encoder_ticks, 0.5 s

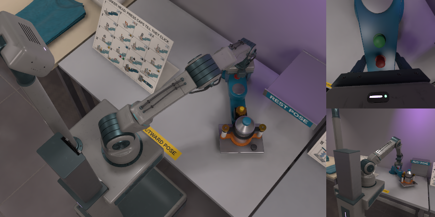R joints 28 54 27 81 -27 52 -40, 649 -125 101, -1 0 -100, 72 -70 -1, 81. Torso joints 565. Base. Camera -211 -522 1555, 32 33 -89, 68 -73 -3
2370,2659,2352,2968,1738,2644,1596,81,565,0,0,2048

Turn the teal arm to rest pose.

2381,2744,2397,2804,1688,2734,1331,70,565,0,0,2048
